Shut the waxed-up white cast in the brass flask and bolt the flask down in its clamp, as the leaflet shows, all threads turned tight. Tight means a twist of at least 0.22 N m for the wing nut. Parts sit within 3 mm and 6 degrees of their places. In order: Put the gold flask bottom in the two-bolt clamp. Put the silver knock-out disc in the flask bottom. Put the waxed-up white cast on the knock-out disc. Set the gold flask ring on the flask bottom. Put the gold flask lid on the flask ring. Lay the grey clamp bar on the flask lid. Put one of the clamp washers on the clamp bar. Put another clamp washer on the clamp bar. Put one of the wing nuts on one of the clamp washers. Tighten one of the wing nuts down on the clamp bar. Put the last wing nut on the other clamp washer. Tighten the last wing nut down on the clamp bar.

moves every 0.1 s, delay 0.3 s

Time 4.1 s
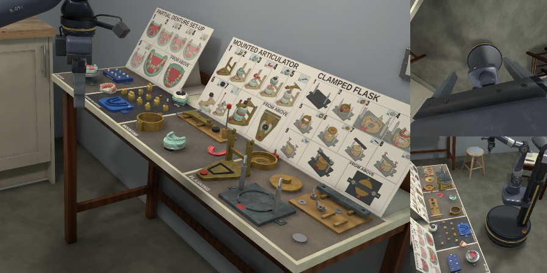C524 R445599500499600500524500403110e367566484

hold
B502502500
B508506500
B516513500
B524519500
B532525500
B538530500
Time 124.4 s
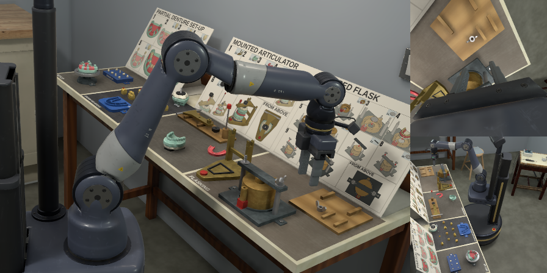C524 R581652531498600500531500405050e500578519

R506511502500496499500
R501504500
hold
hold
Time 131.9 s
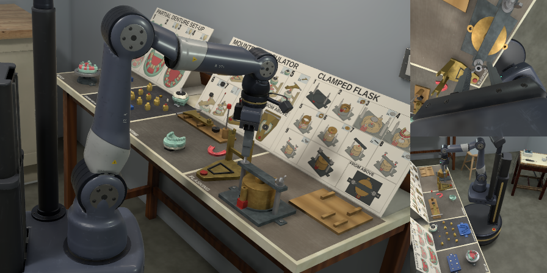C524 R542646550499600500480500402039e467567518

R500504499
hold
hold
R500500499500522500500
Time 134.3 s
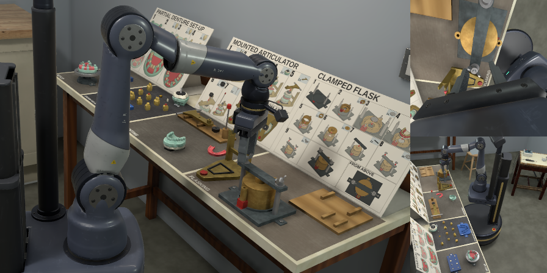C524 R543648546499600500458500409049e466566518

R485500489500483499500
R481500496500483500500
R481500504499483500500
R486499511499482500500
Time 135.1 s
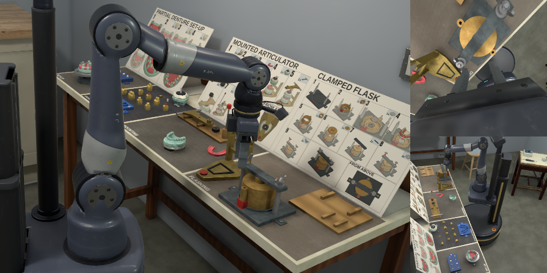C524 R537648541500600500509500400048e460566515

R526500507500483500500
R526501500501483500500
R521501492501483500500
R512500486500483499500
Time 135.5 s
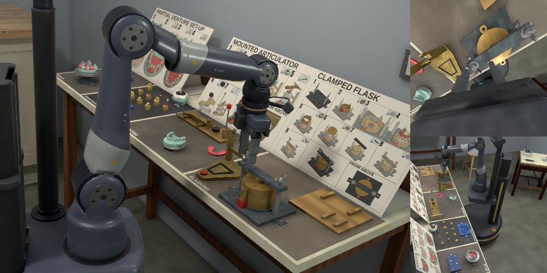C524 R543648548499600500535500406049e467567518

R503499482500483499500
R494499482500483500500
R486500486500483500500
R482500493500483500500
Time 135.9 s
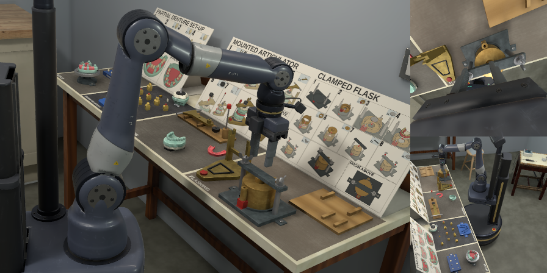C524 R551649545499600501558501419049e474568520

R482499501500483500500
R487500511499483500500
R493500519499483500500
R500500524500482501500
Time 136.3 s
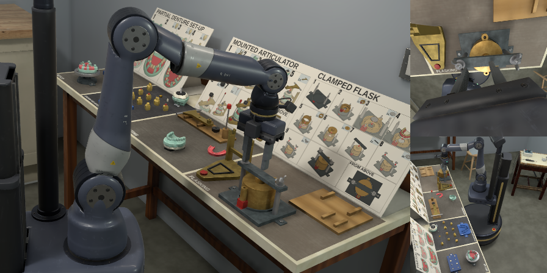C524 R545649541499600501579501438048e468567517

R508500526501482501500
R515500523501483500500
R519500516500484500500
R518500505500483500500
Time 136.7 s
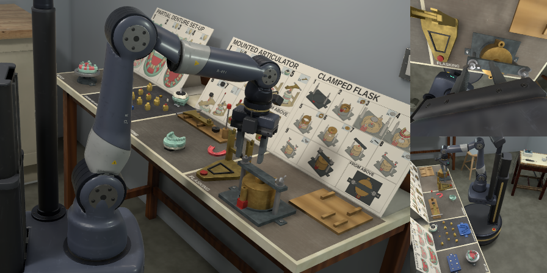C524 R544649548499600499591501459049e468567518

R516500495501483500500
R512500487501483499500
R506500481500483499500
R497500481500483500500
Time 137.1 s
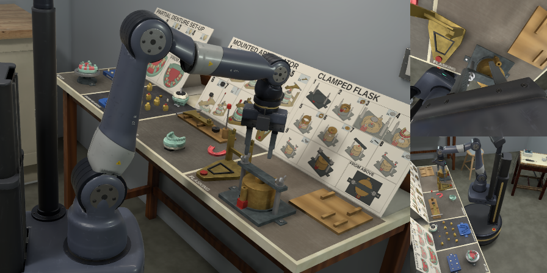C524 R551649554498600500599502484049e476569522

R490500484500483500500
R484499492500483499500
R481499501500483500500
R481499511500483500500
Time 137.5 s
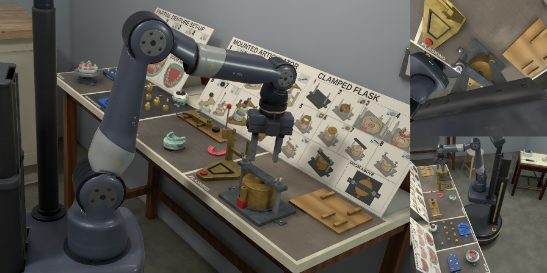C524 R553649547498600500600502509048e477569521

R484500520500483500500
R489500524500483500500
R496500526500483501500
R504500522500483500500
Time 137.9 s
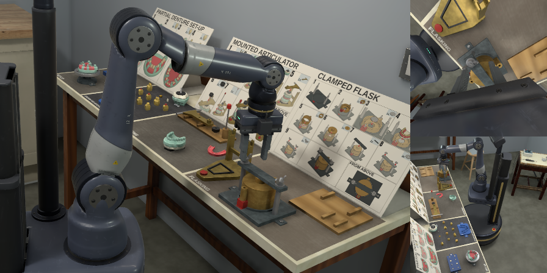C524 R545649549500600500594500535048e471567519

R512500515500483500500
R515500505501483500500
R518500496501483500500
R515500488501483499500
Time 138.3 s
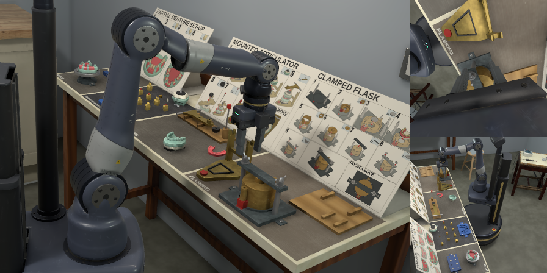C524 R545649559499600499580501560049e473568523

R510499483500483499500
R501499482500483500500
R491500485500483500500
R482500490500482500500
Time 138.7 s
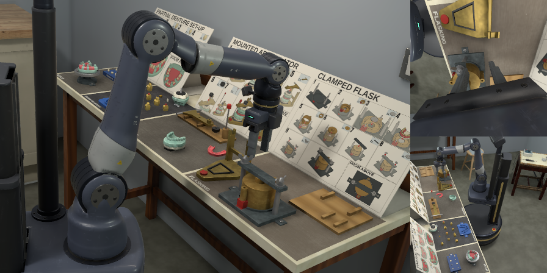C524 R551649557499600500564501577049e477569524

R475500496500482500500
R473499504500483500500
R475499512500484500500
R482500512500487500500
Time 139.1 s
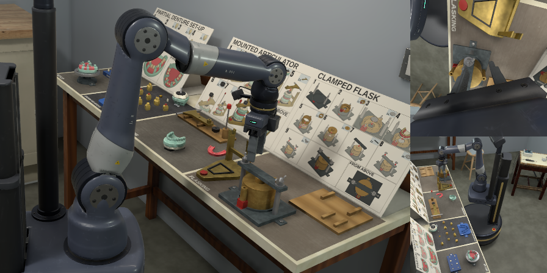C524 R546649552499600500541500591048e473568521

R491500506
hold
hold
R508499488
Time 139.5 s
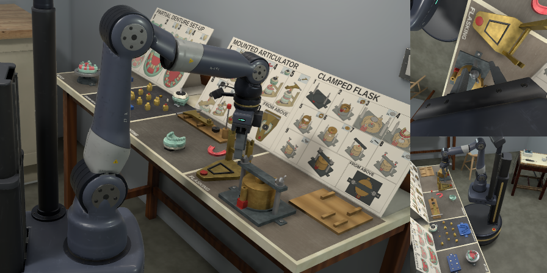C524 R537649556499600500521500598049e466566519

R514499478
R511500483
hold
hold
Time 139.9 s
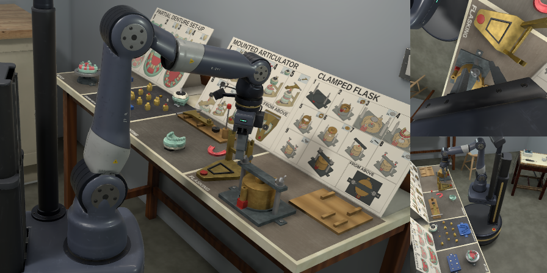C524 R540649553499600500521500598049e466567519

hold
R500502500500499500483
R500504500
R500505500499500500500
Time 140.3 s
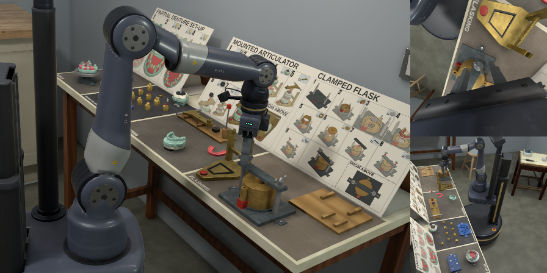C524 R542649550499600500521500598049e467567519

R499504499
hold
R500500499
R500500500500500500468
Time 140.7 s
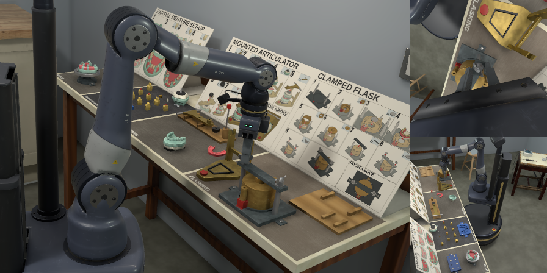C524 R542651550499600499521501598032e468567519

R500500500
hold
hold
hold
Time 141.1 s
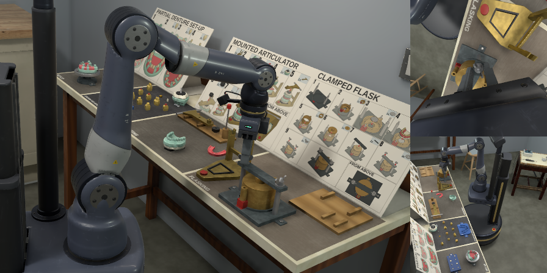C524 R542652550499600499521501598023e468567519

hold
R500499499500504500500
R500499499500522500500
R500499499500542500500
R500499500500552500500
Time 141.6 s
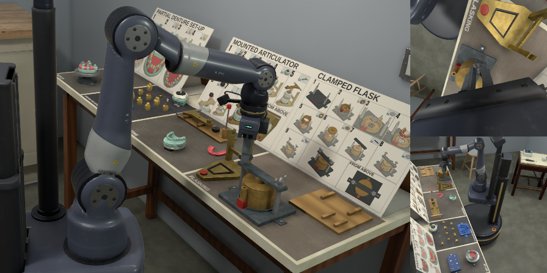C524 R542652550499600499521501598016e468567519

R500499500500553500500
R500499500500553500500
R500499500500554499500
R500499500499553499500
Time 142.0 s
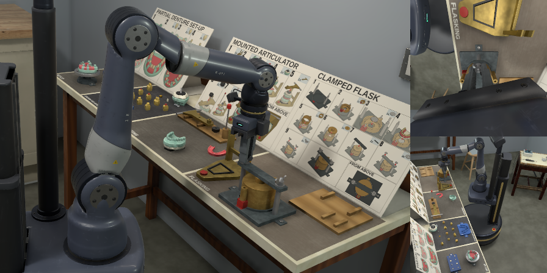C524 R542652550498600500568501574015e468567519

R500499500500553500500
R500499500500553500500
R500499500500554500500
R500499500500554499500
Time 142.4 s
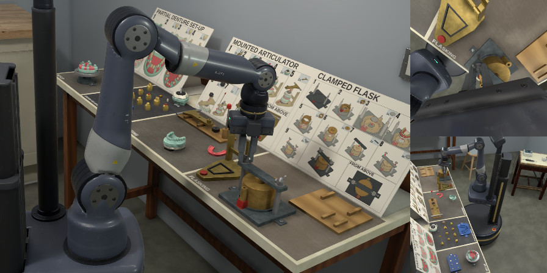C524 R542652550499600499600501502015e468567519

R500499500500554499500
R500499499500554500500
R500499499500550500500
R500499499500532500500
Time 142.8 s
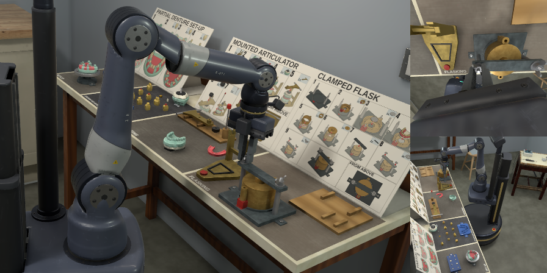C524 R542652550498600499571501430015e468567519

R500499499500514500500
hold
hold
R500499499500502500516
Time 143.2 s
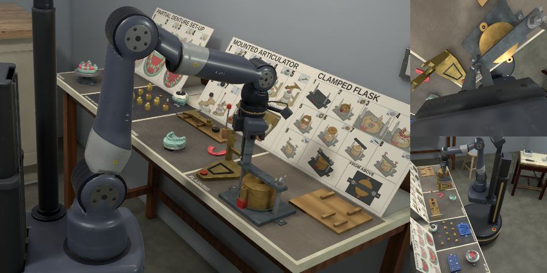C524 R542652550498600500514500401016e469567519

hold
hold
hold
R499499500
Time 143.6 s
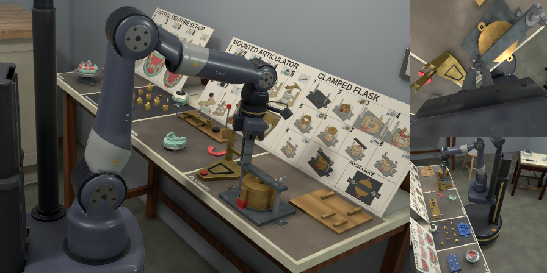C524 R542652550498600500512500401016e469567519

R499494500
R499487499500500500540
R496478498500500500540
R491471496500499500540
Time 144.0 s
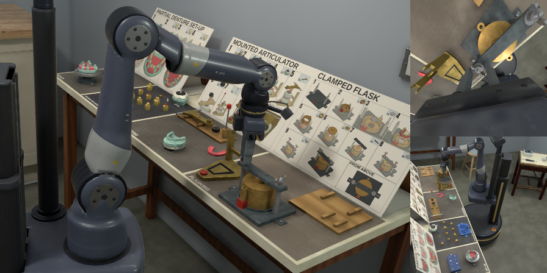C524 R542651550498600500511500401032e468567519

R482466493500499500540
R474466490500499500532
R471469489
R473474489
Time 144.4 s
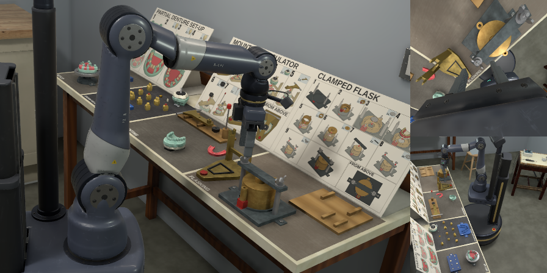C524 R540642550498600500511500401059e465566518

R480483492
R487491495500499500500
R494496497
hold
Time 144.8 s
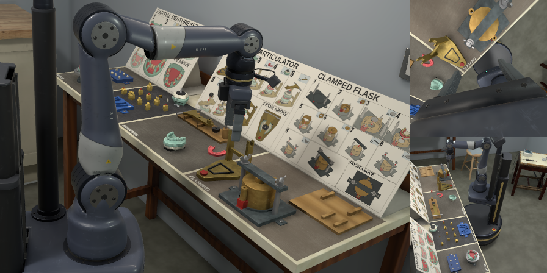C524 R528628544499600500512500401091e450566511

hold
R500500500
hold
hold
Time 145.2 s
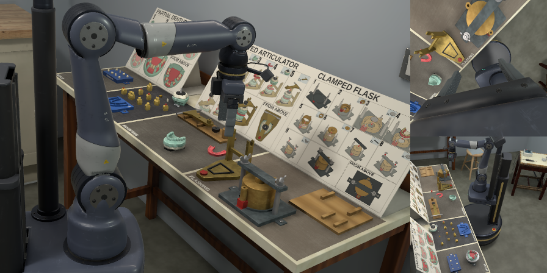C524 R525627543499600500513500401091e448566511

hold
hold
hold
hold
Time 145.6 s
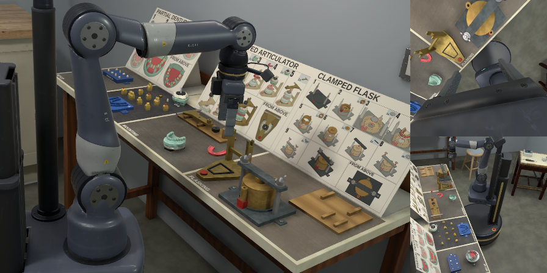C524 R525627543499600500513500401091e448566511

hold
hold
hold
hold
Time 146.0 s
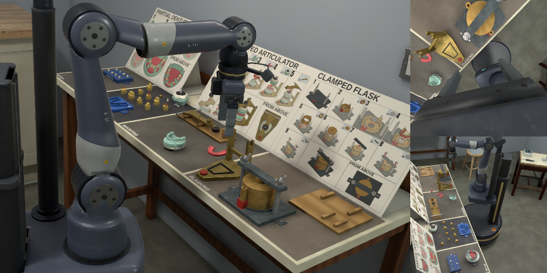C524 R525627543499600500513500401091e448566511

done
